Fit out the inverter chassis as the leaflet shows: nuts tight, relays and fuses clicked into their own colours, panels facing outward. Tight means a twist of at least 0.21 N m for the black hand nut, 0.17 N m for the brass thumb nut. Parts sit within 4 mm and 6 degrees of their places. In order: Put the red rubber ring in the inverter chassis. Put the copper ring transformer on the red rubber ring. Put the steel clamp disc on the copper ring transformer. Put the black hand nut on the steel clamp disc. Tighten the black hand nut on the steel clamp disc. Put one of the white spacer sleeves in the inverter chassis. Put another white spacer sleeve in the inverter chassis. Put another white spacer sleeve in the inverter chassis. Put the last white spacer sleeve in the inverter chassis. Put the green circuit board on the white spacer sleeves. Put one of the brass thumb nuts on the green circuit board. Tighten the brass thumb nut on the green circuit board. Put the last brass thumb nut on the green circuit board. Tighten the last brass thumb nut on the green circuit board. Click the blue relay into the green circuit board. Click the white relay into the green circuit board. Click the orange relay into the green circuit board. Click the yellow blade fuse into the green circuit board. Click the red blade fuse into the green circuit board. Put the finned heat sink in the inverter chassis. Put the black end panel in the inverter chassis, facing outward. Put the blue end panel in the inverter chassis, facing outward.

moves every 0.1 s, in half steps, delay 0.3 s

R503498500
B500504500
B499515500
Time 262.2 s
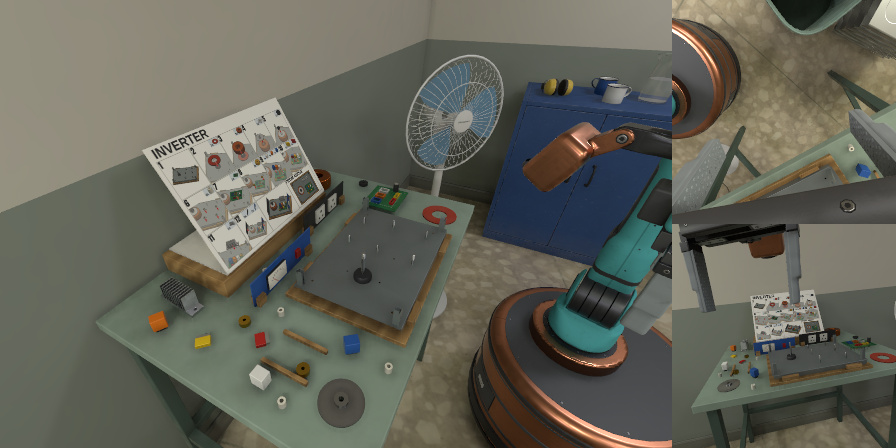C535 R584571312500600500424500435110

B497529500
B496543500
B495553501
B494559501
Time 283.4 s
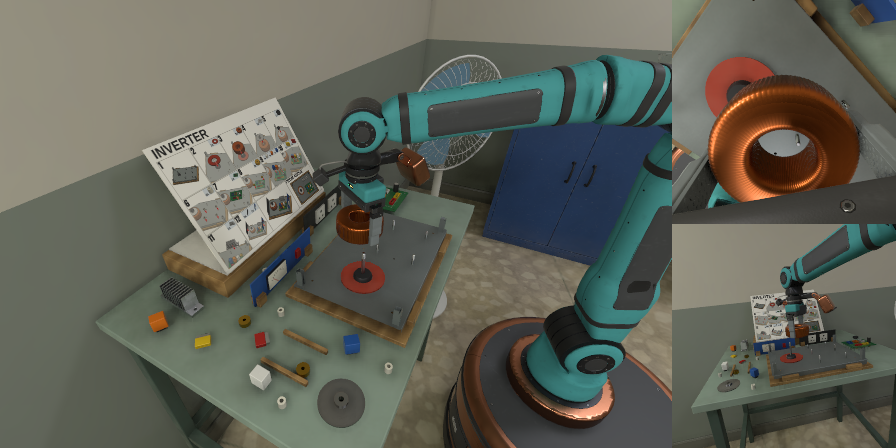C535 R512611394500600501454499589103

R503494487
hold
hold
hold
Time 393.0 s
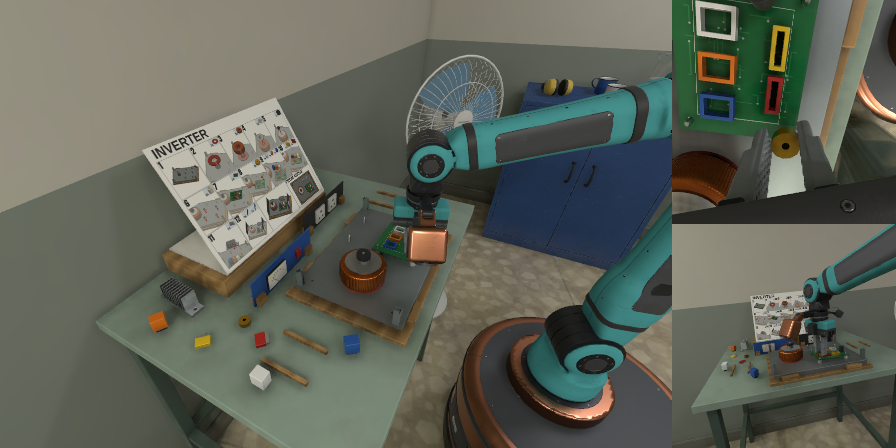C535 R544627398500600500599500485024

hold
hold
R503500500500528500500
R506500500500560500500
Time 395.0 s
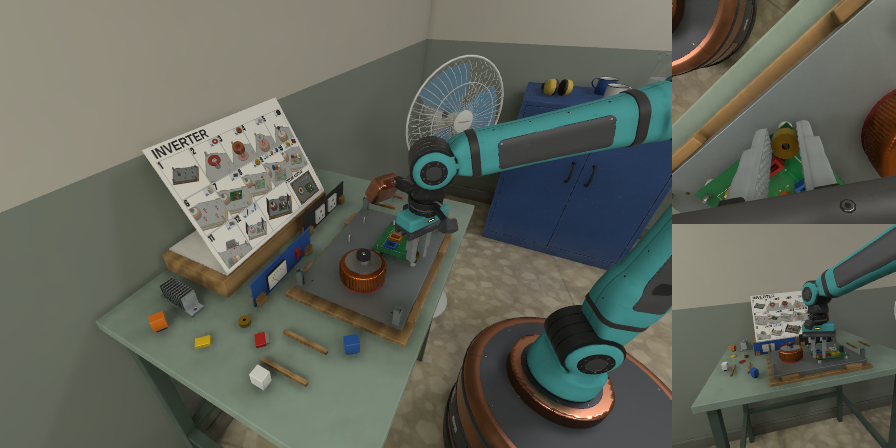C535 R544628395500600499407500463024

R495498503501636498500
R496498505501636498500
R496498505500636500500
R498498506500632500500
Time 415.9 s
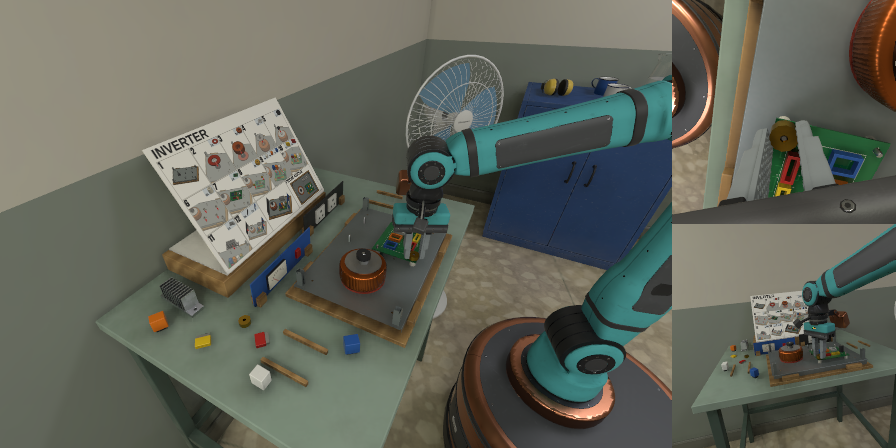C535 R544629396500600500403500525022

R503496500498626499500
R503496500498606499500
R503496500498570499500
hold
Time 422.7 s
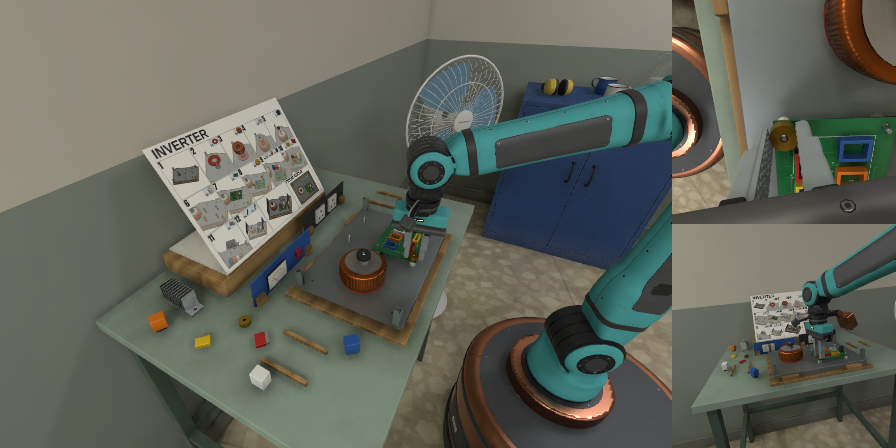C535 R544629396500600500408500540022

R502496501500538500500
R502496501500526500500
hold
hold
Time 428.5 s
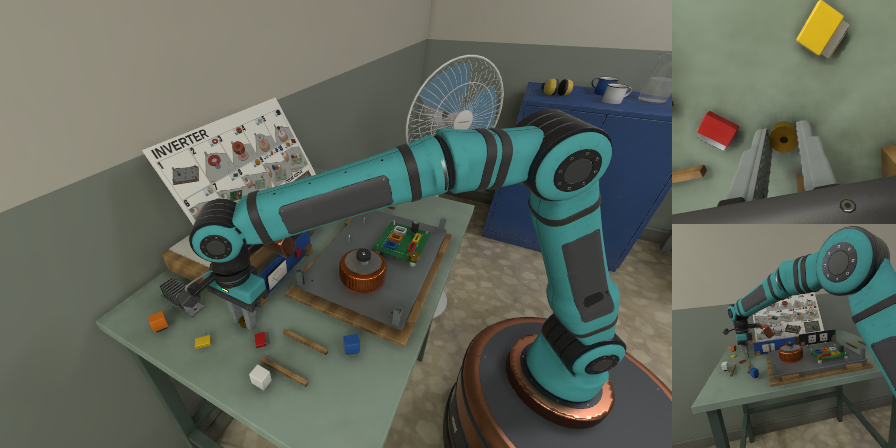C535 R452641361500600500413500549023

R565424516500436500500
R577434524500424500500
R583446532500416500500
R585454539500414500500
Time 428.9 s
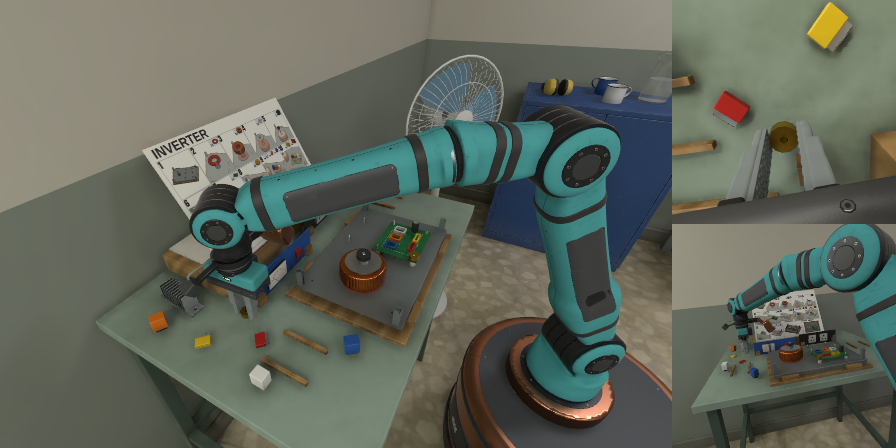C535 R456631362500600500406500535023

R586462545500414500500
R584468549500414500500
R584472556500414500500
R582476561500414500500
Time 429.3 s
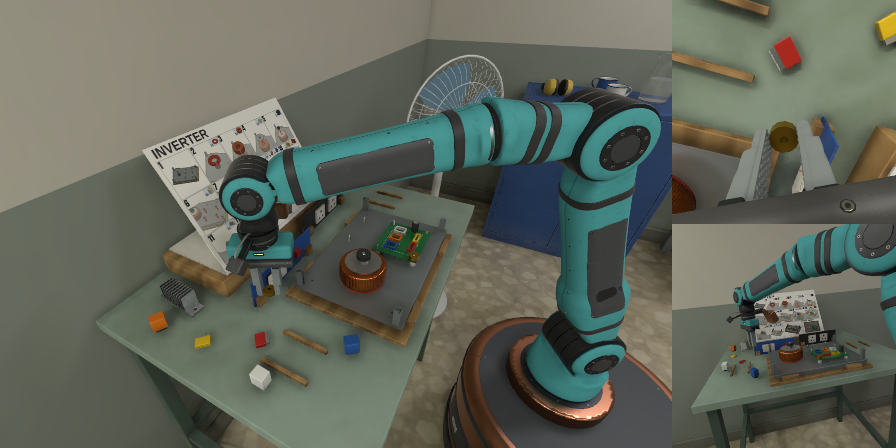C535 R469622368500600500401500487023

R583478563500416500500
R582480568502416501500
R580482569502416501500
R579484574500416500500
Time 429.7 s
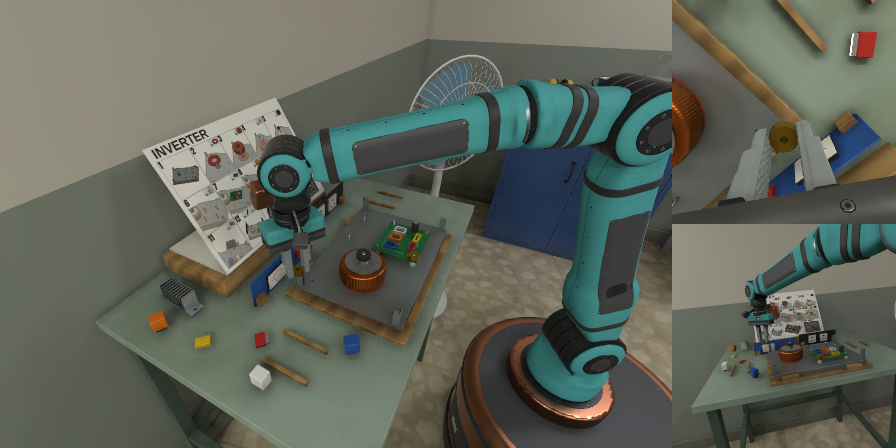C535 R482618377500600500419500441023

R578488575500418500500
R578490578500418500500
R578490578500418500500
R578492578500418500500
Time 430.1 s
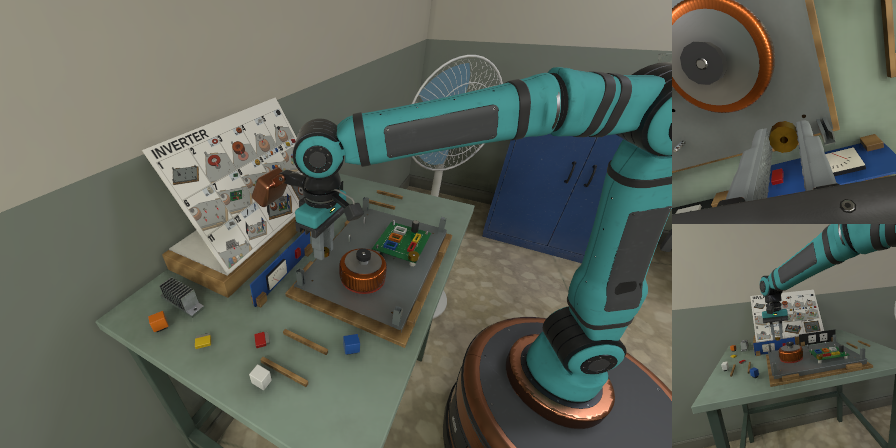C535 R495616389500600500456500410023

R578496578500418500500
R578496578500418500500
R578500578500418500500
R579500576501418498500
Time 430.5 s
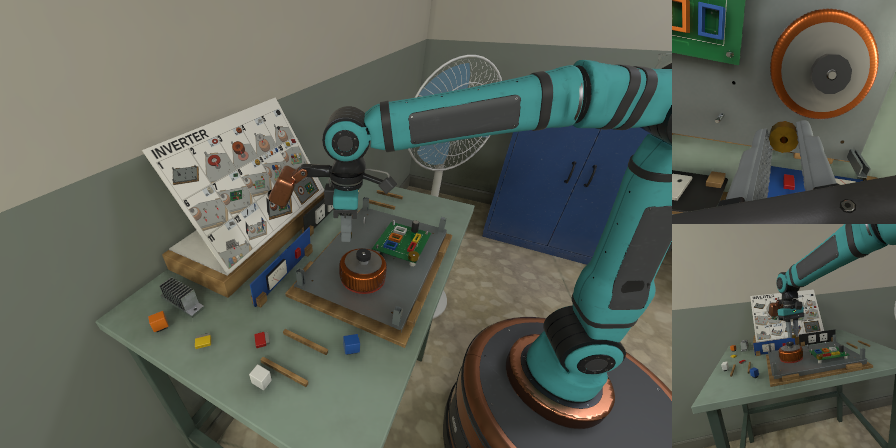C535 R508615402500600500503500400023

R579506576503418500500
R579508574503418500500
R575514570500422500500
R571518561500426500500
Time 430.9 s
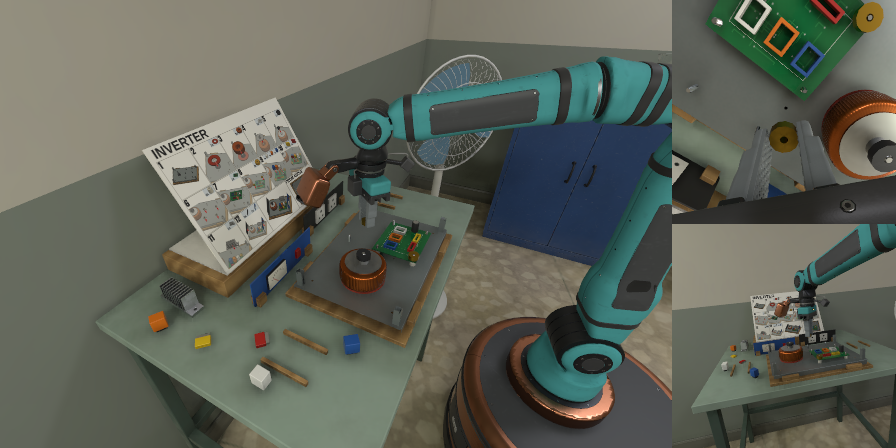C535 R520615415500600500548500413023

R559524551501438498500
R548528539501450498500
R533528526501468498500
R521526515500482500500
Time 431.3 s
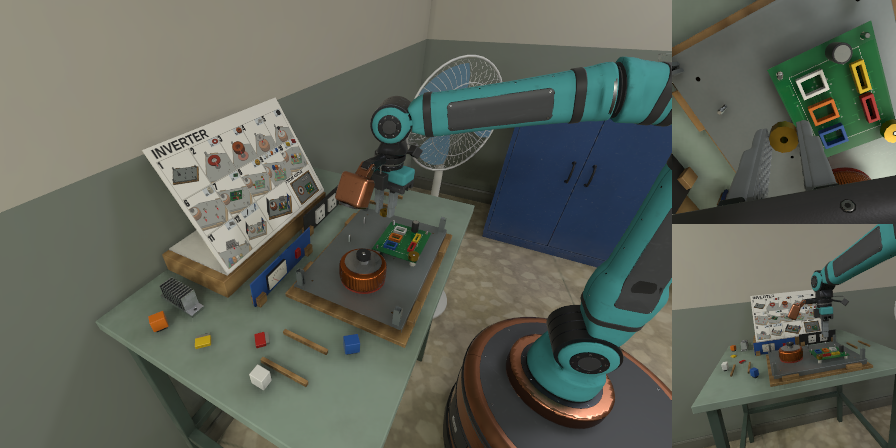C535 R532618427499600500582500443023

R510514506500492500500
R504506501
hold
hold
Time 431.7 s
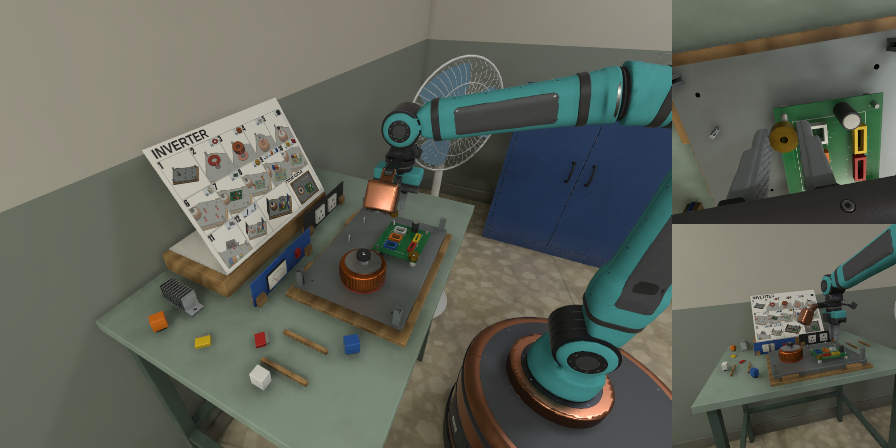C535 R537623431500600500591500459023

hold
R503498500
R503502500
R503504500
R503506500500498500500
R503508500
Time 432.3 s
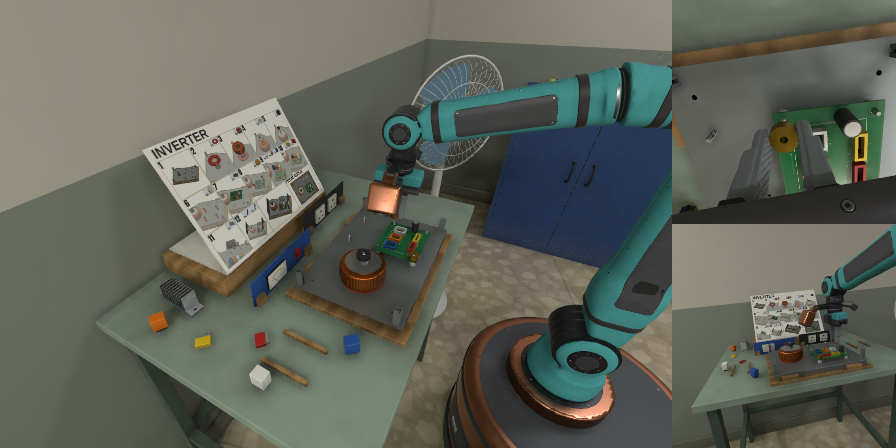C535 R538624431500600500591500460023

R503510500
R503510500
R501510498
R503512500
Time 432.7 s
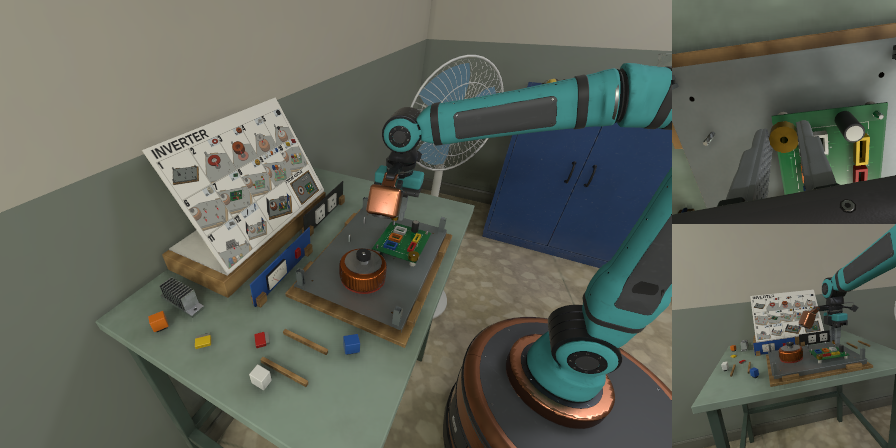C535 R538626431500600500592500460023

R503512500
R503508500
hold
hold
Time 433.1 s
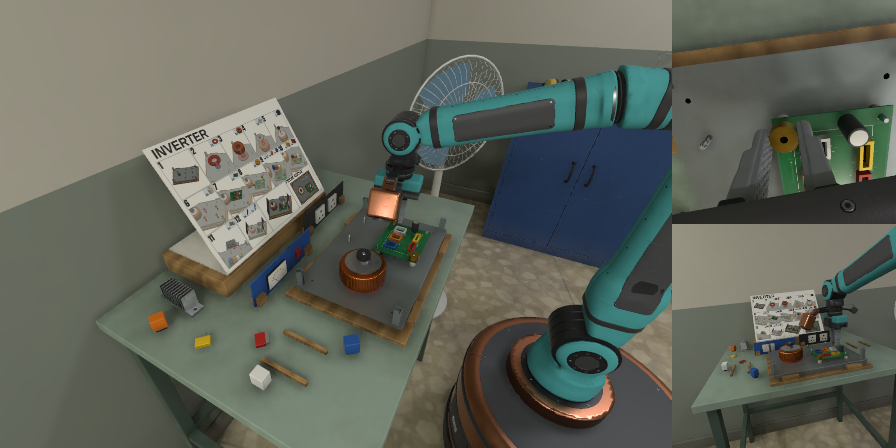C535 R538628431500600500592500460023

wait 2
R503498500500506500500
R503498500500530500500
R503498500500560500500
R503498500500594500500
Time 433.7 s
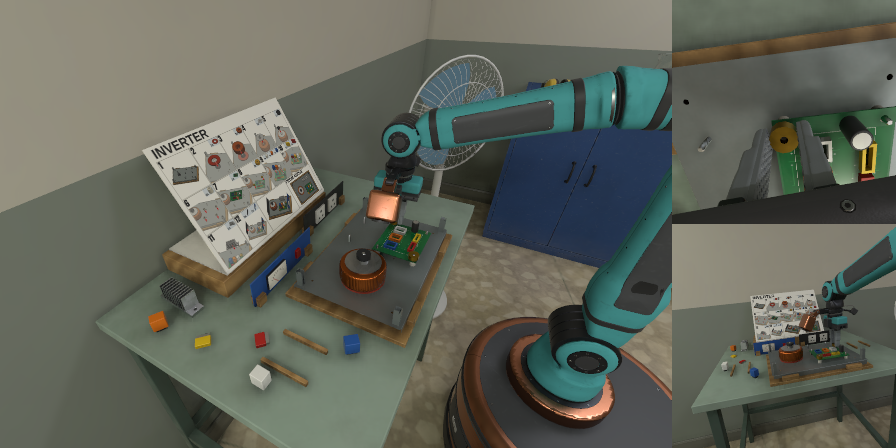C535 R537628431500600500592500460023

R503498500500616500500
R503498500500628500500
R503498500500632500500
R503498500502634501504
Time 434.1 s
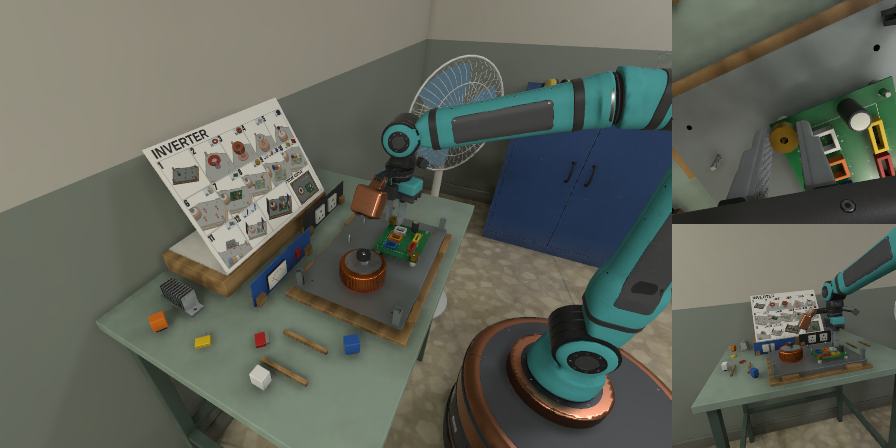C535 R538628431500600500565500424023

R502498501502634501500
R502498501502636501500
R502498501502636501500
R502498501503636500500
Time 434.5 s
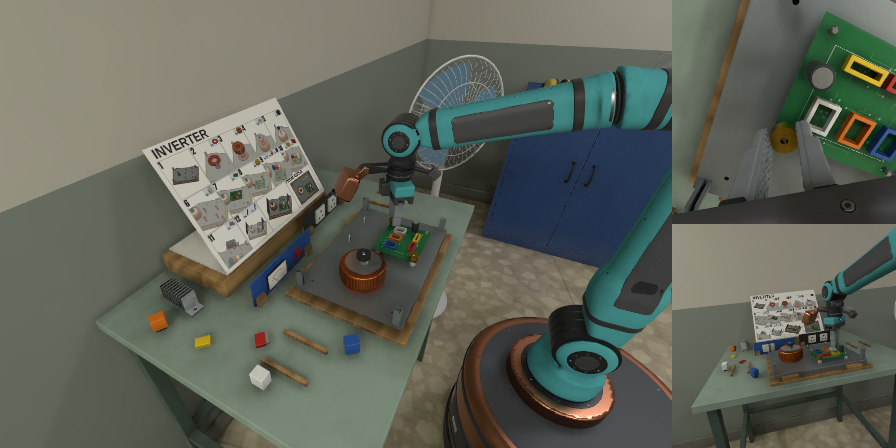C535 R538628431500600500493500400022

R502498501501634498500
R503498503501634498500
R503498503501636498500
R503498503501636498500
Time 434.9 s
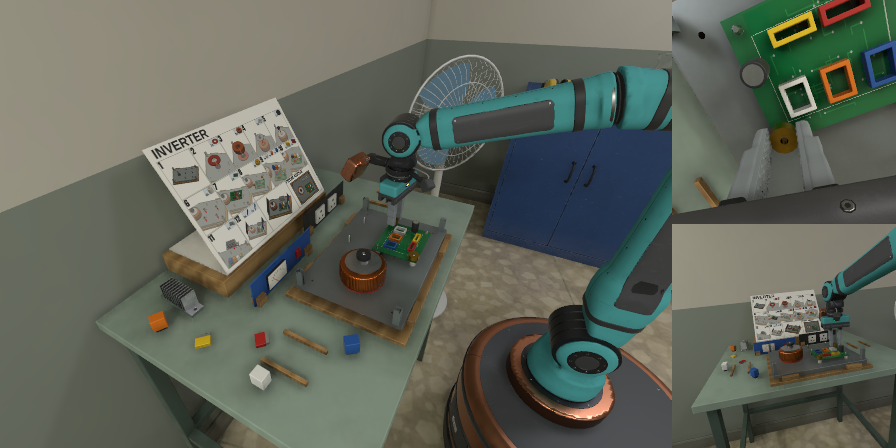C535 R538628431500600500424500435023

R503498503501636498500
R503498503501634498500
R505498504501634498500
R505498504501634498500
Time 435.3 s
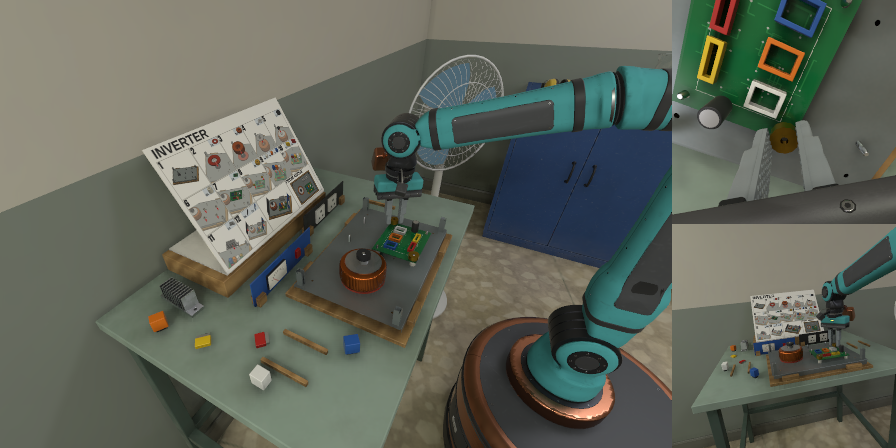C535 R537628431500600500400500508023

R506498502501636498500
R506498502501636498500
R506498502500634500500
R506498502498620499500
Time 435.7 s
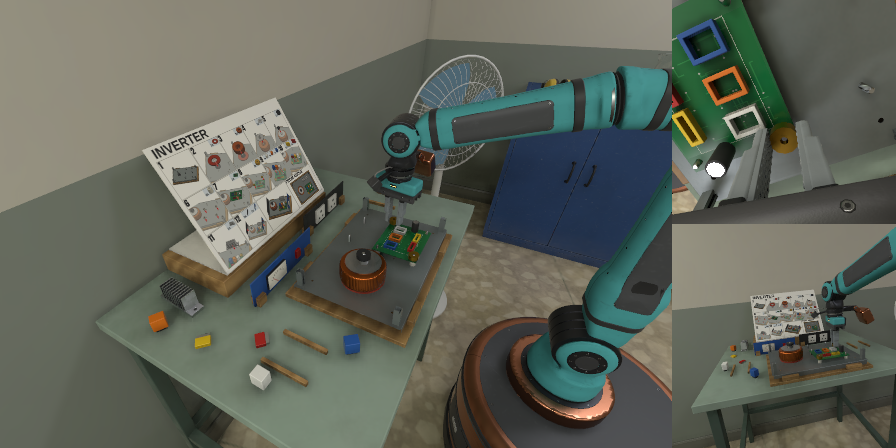C535 R537628431499600500435500576022

R506498502498602499500
R506498502498566499500
hold
hold
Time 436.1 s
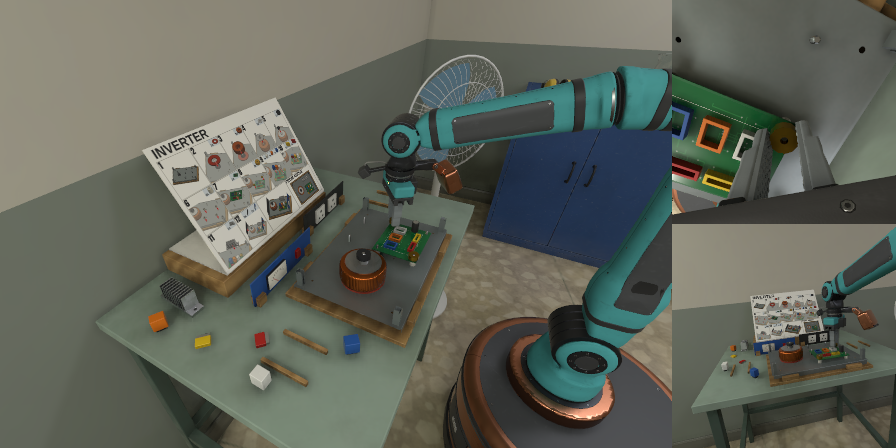C535 R537628431499600500501500600023

R507496501501502498500
hold
R507496501501500498500
hold
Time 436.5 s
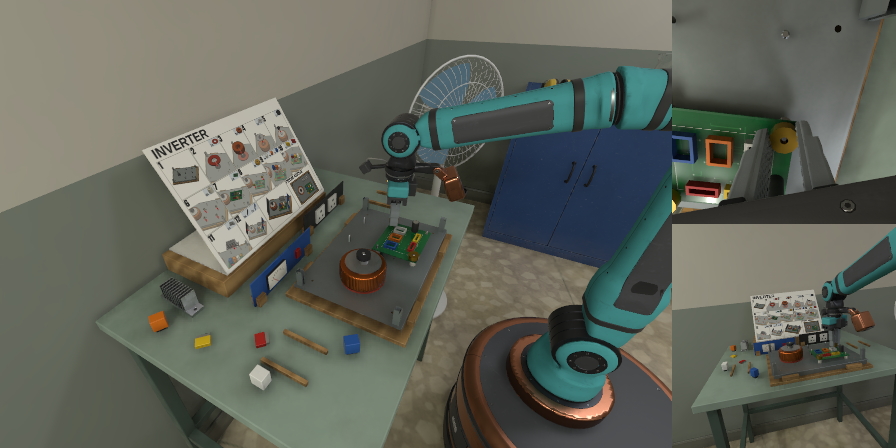C535 R537628431499600500516500599022

hold
R503496500500500500500
hold
hold
hold
R503498500
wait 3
R504498501501468498515
R506498500501436498509
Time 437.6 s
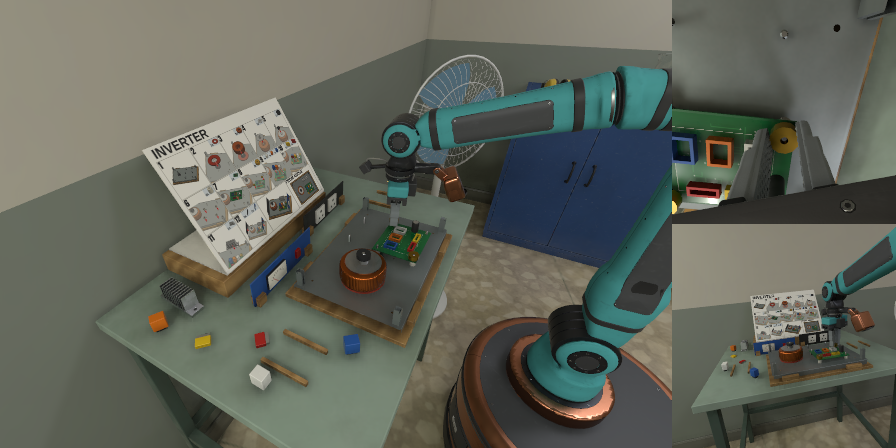C535 R537628431499600500517500599022

R506498500501400498500
R503496500500378500500
R503496500500364500500
R503498500500360500500
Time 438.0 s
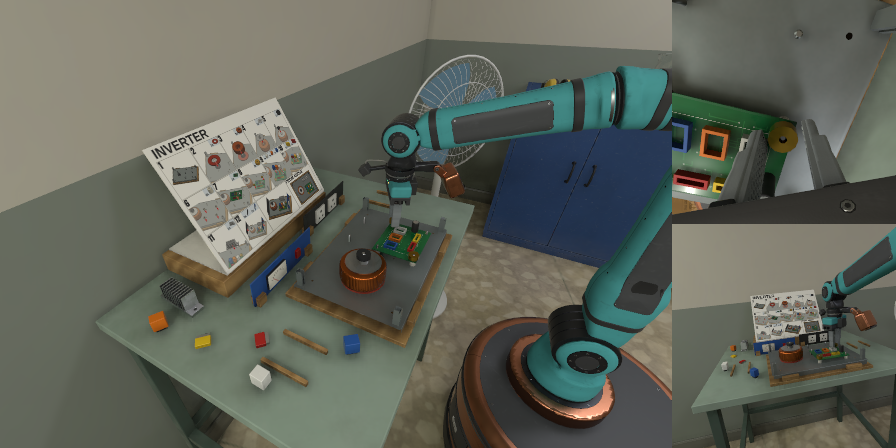C535 R538628431500600500488500599031

R503498500500358500500
R503498500500358500500
R501498498502358501500
R501498498502358501500
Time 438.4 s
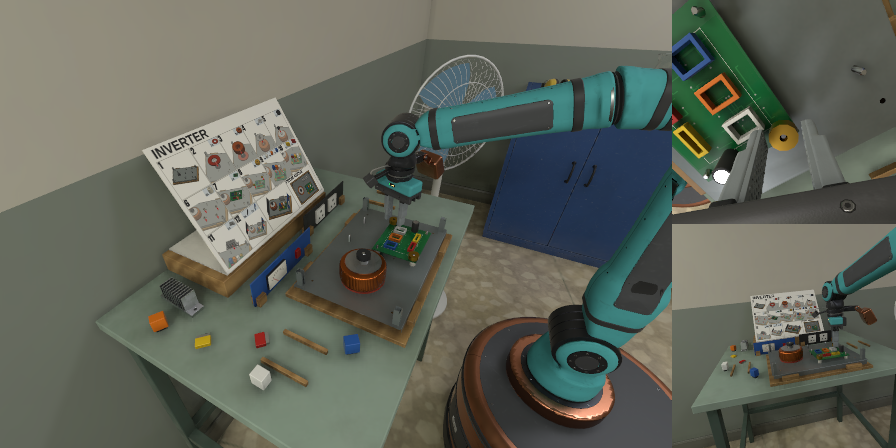C535 R538628431500600500420501560031

R501498498502358501500
R503496500500358500500
R503498500499358502500
R503498500499360502500
